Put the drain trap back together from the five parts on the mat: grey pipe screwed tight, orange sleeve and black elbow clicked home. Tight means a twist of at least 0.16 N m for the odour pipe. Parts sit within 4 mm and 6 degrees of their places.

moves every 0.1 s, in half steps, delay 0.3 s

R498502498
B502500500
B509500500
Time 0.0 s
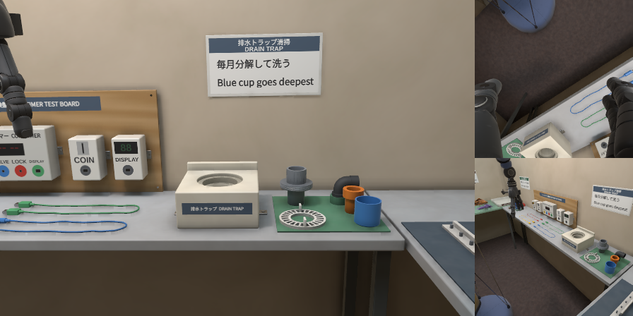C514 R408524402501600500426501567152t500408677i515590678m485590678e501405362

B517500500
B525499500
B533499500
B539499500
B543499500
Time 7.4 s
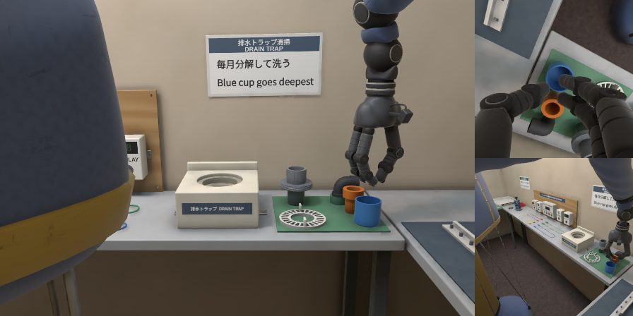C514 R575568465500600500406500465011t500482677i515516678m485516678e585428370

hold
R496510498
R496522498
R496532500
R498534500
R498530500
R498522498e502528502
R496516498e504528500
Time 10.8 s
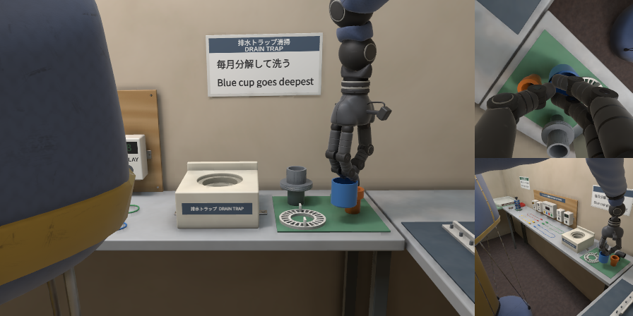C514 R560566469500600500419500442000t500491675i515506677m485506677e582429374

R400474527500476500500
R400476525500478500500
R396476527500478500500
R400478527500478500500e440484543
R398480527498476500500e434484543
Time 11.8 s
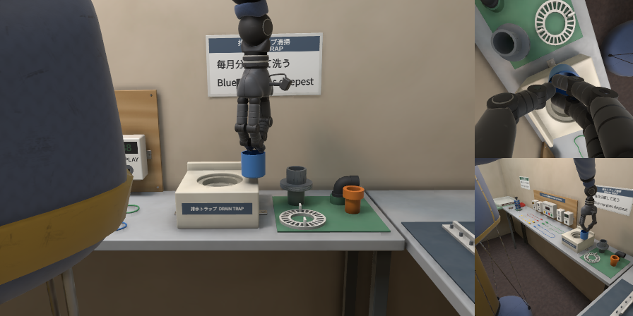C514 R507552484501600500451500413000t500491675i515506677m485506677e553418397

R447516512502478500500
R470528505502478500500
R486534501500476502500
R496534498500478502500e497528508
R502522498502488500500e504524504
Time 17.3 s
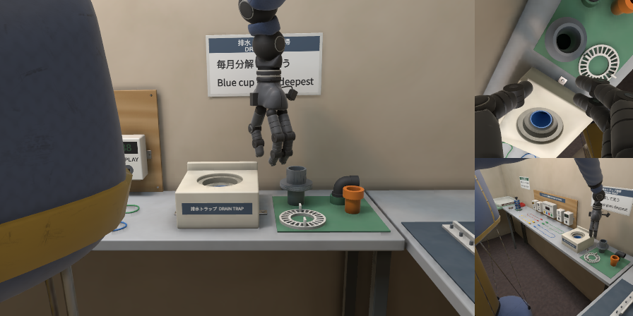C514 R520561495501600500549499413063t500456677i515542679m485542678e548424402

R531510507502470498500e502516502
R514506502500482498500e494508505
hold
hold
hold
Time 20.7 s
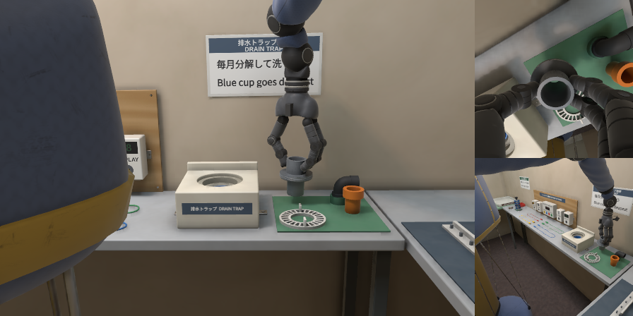C514 R535566498501600500585499448040t500469676i515531678m485532678e551432401

R413456477498466500500
R407470476498464500500
R405480476498464500500
R403490476500466502500
R401498474500466502500
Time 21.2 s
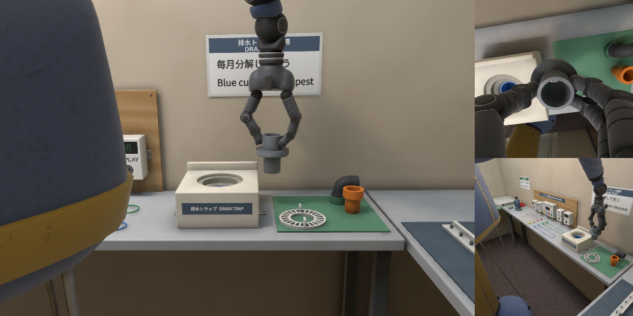C514 R517550494501600500598499479040t500469676i515531678m485532678e547415400

R415504475498466500500e477510514
R425510478498464500500e482520516
R446516484500464500500e483512512
R465514490500466500500
R481508494500480502500
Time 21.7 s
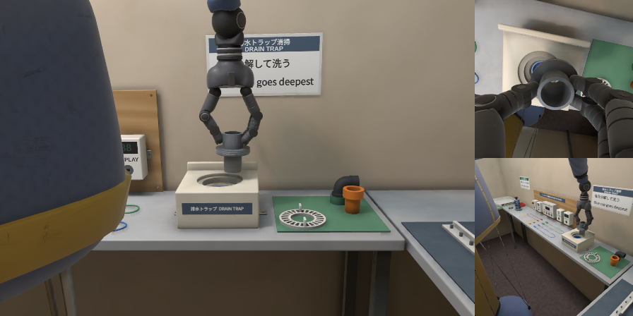C514 R493549487501600500599499512040t500469676i515531678m485532678e539409402

R492502497
hold
hold
hold
hold
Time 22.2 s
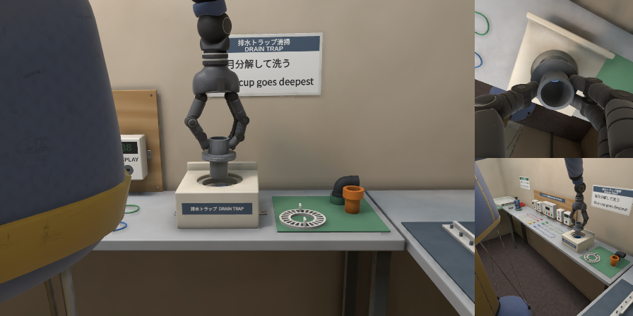C514 R486551486500600500595500531040t500469676i515531678m485532678e536410404

R500524496
R501546494
R502554496
R500548498
R498540498
R498532498e505538508
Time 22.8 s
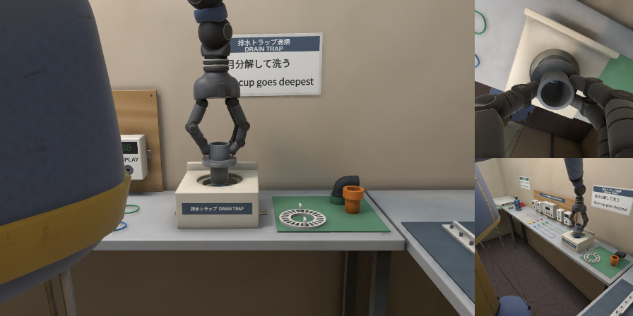C514 R487556485500600500595500530040t500469676i515531678m485532678e536414405

R500524498e511540505
R500520498e512538503
R498514498e504526504
R498512498e502514502
R498510498e496510504
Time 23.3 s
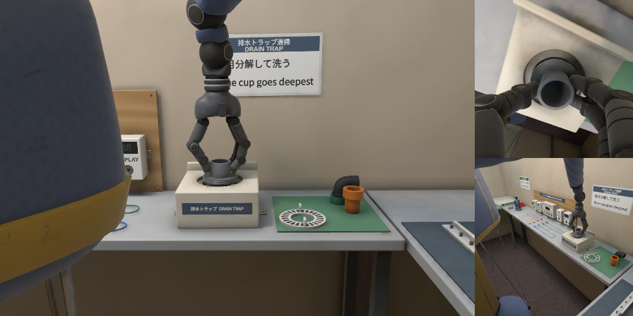C514 R487566485500600500595500530040t500469676i515531678m485532678e537423407

R498508498e498506502
Re496506502
hold
R502502498500500500500
hold
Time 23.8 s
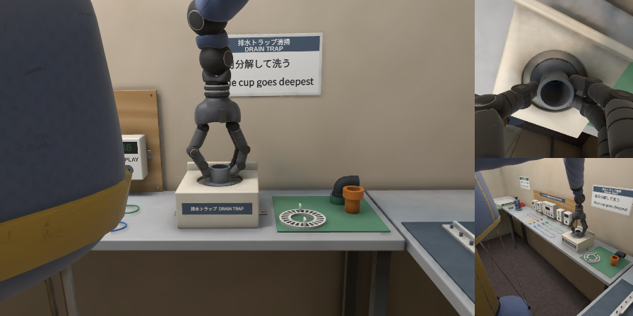C514 R487569485500600500595500530040t500468676i515531678m485531677e538426407

R502502498500504500500
R502502498500522500500
R502502498500546500500
R502504498500576502500
R502504498500596502500
R502504496500606500500
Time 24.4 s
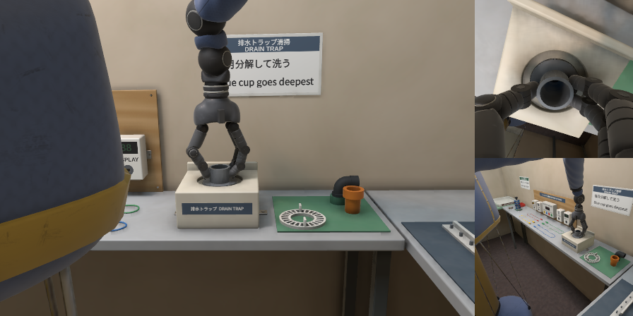C514 R487569485501600500597499524040t500468676i515531678m485531677e538427407

R502504496498604500500
R502504496500604502500
R502504496500604500500
R501504494500604500500
R501504494500604500500
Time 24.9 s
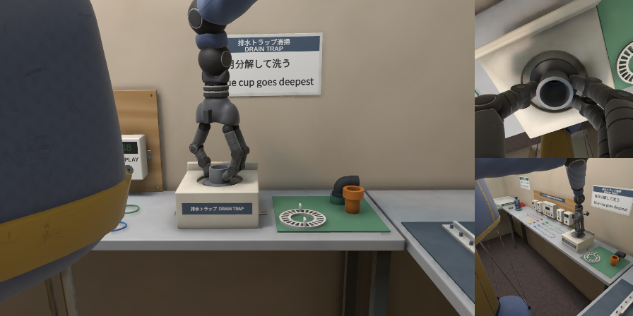C514 R487569486501600500583499444040t500467676i515530678m485530677e544439406

R501504494500604500500
R501504494500602500500e508538497
R501504494500604500500t500532488i500477493m500478494
R501504494500604500500
R499504494500604500500
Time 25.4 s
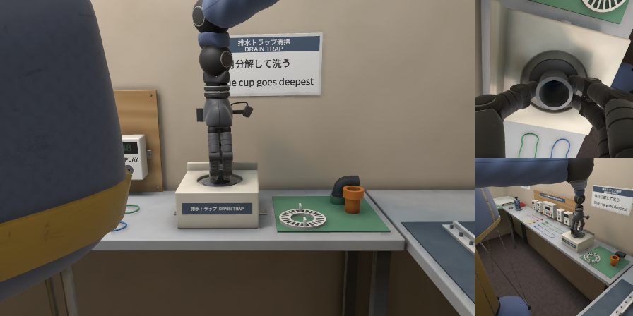C514 R487569486501600500502500400040t500467676i515529677m485530677e548451404

R499504494500600500500
R499504494500600500500
R499504492500598500500t500530489i500478493m500479494e500530498
R499504494500598500500e500524498
R499504494500600500500
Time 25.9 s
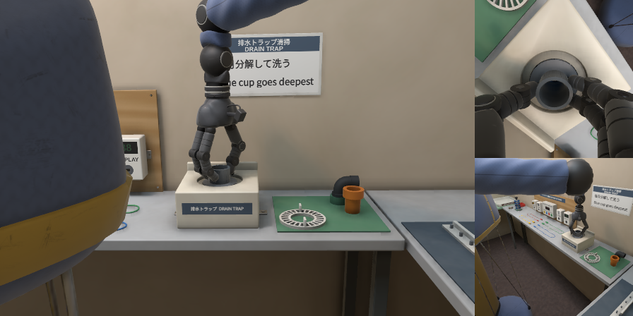C514 R487569486500600500420500440040t500467676i515530677m485530677e550461402

R499504494500600498500e496516500
R497504494498600498500t500529490i500479494m500479494e492506503
R497504494498598500500e496500502
R497504494500598500500e500500500
R499504494500598500500t500528490m500480494e498500502
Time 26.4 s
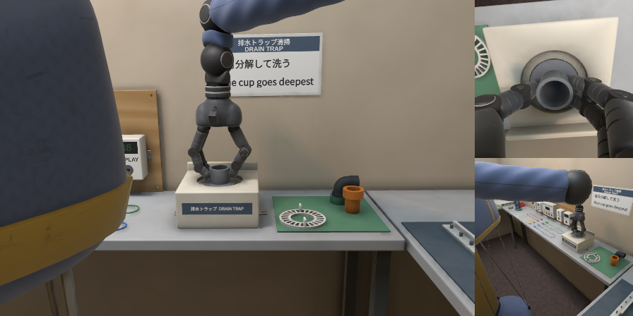C514 R487569486500600500404500526040t500467676i515530678m485530678e550468401

R498504496498588500500t500527490i500479493e494492505
R498504496498572500500m500480494e493470509
R498504496500548498500t500526491i500480494e495468507
R498504496500522498500
hold
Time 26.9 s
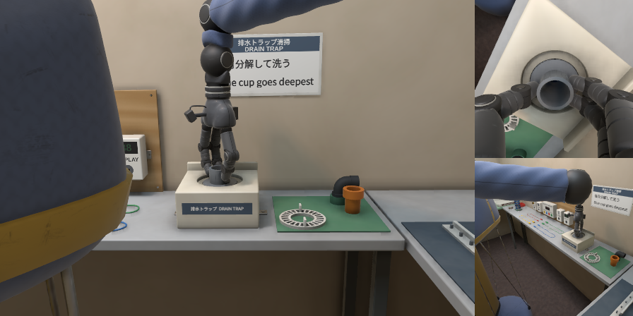C514 R487569485500600500459500591040t500468676i515531678m485531678e550467401

hold
R498500498500500500500
hold
hold
hold
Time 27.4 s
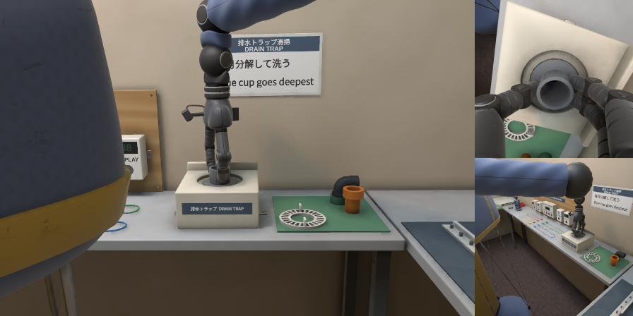C514 R487569485501600501480500598040t500468676i515531678m485531678e550463402

R498502498t500516495i500487497m500488497
Rt500503500i500498500m500498500
Rt500499500i500501500m500501500
Rt500498500i500502500m500502500
Rt500497500i500503500m500503500
Rt500495500i500505500m500505500
Rt500495500i500506500m500505500
Rt500497500i500504500
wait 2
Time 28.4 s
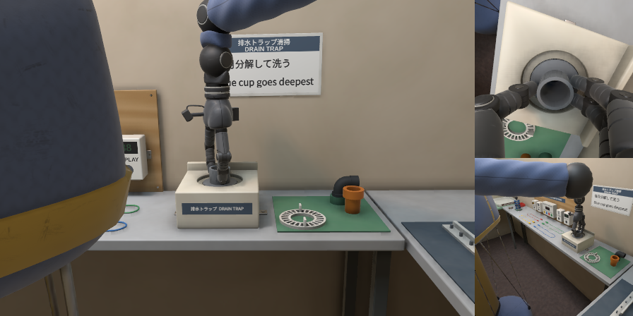C514 R487569485501600501480500598048t500464677i515535678m485535678e550463402

R498500500500492500500e496484504
R500502500498472500500e493464507
R500502498498448500500
R498502498500422500500
R498504498500406500500
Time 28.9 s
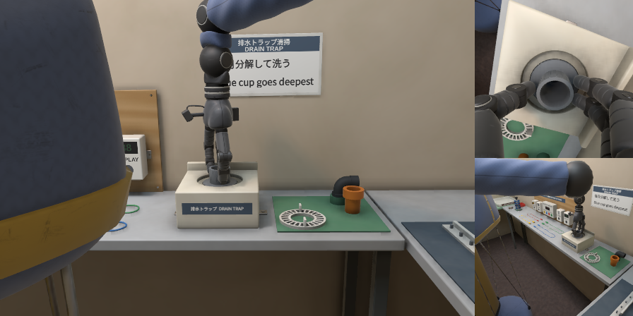C514 R487570485501600500475500597055t500461677i515538678m485538678e550462402

R500500500500402500500
R498500500500400500500
R498500498500400500500
R498498500500400500500e489456507
R498500500500398500500
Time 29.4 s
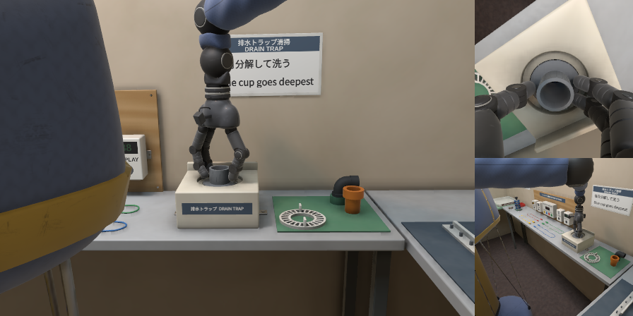C514 R487570485501600499414501551055t500461677i515538678m485538678e548453404

R498500498500396500500
R498500498500396500500e485454506
R498500498500396500500
R498500500500394500500
R498500498500394500500e475450507
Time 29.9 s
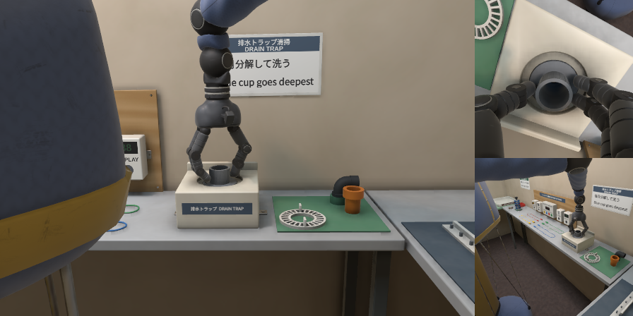C514 R487570485501600499409500459055t500461677i515538678m485538678e545442405

R498500498500394500500
R500500500500396500500
R498500498500396500500e468452505
R498500498500396500500
R498500498500394500500
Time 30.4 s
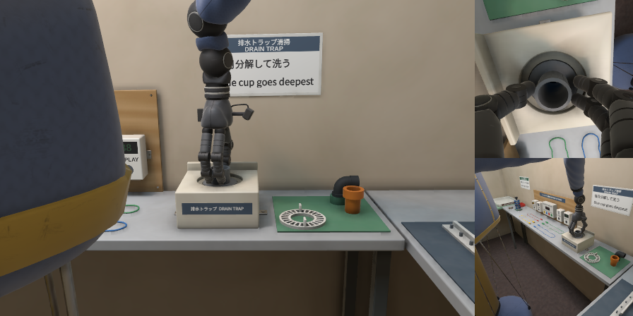C514 R487570485501600499484499401055t500461677i515538678m485538678e538429407

R498500500500394502500e456454507
R498500500500394502500
R498500498500398500500
R500500496502418500500e486486501
R500500498502440500500e514506497
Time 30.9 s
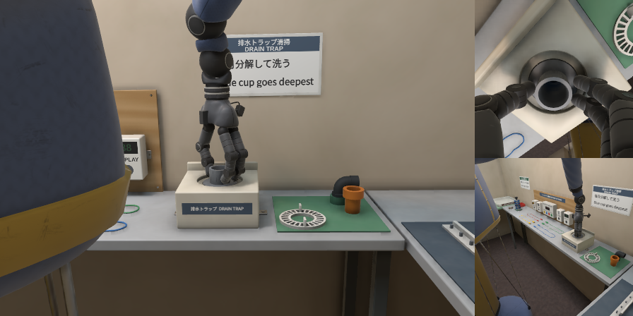C514 R487570485501600499573499432055t500461677i515538678m485538678e528416409

R500502498500468500500
Re508510499
hold
Rt500504500i500495500m500496500
Rt500505500m500495500
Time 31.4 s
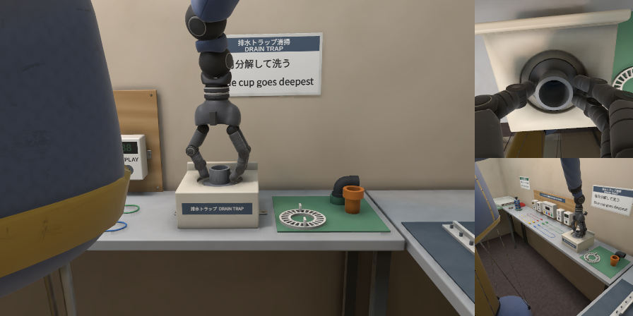C514 R487570485501600500598499482055t500461677i515538678m485538678e523412410

Rt500505500i500495500m500495500
Rt500505500i500495500m500495500
Rt500500499i500495500m500495500
Rt500508498i500494499m500495499
Rt500525492i500482495m500483495
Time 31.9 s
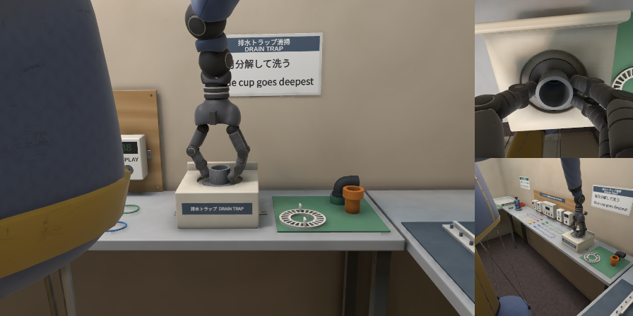C514 R487570485501600500598499482047t500465677i515534678m485534678e524412410

Rt500540483i500472489m500473490
Rt500541481i500469488m500471489
Rt500539483
Rt500536485i500471490m500473491
Rt500535486i500472491m500474492
Rt500534486i500473491m500475492
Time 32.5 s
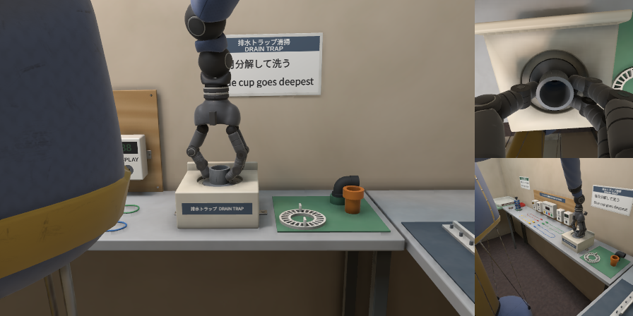C514 R487570485501600500598499482040t500468676i515531678m485530677e524412410

R502498500500504500500t500533487i500474491m500476492
R502498500500522500500t500532488i500475492m500477493e526522497
R502498498500546502500t500531488
R502500498500574502500
R502500498500596500500
R502500498500604500500i500476492m500478493
R502500498500608500500t500530488m500479493e537548492
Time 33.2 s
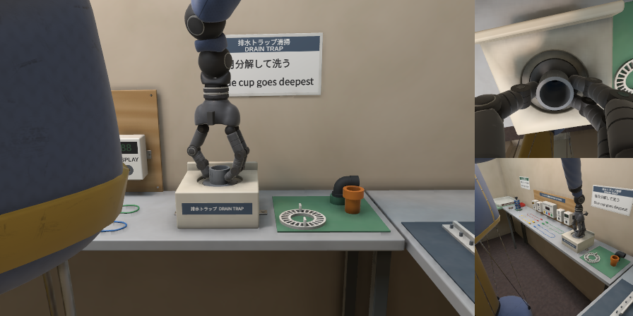C514 R487570485501600500594499466040t500468676i515531678m485530678e528416409

R502500496500608500500i500477492
R502500496500608500500t500530489
R502500496500606500500
R502500496500606500500
R501500494500606500500e519544494
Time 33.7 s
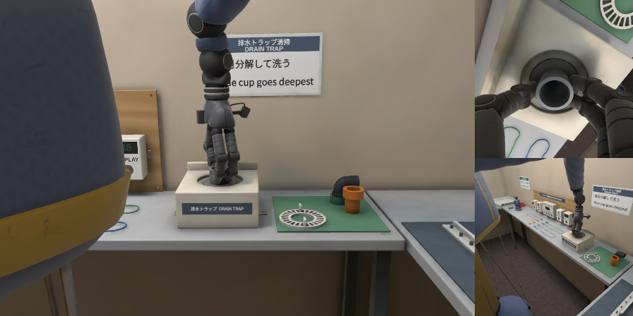C514 R487570486500600500528499404040t500467676i515531678m485530677e538429407

R501500494500606498500
R501500494500606498500
R501500494500606500500
R501500494500604500500
R499500494500604500500e508540497
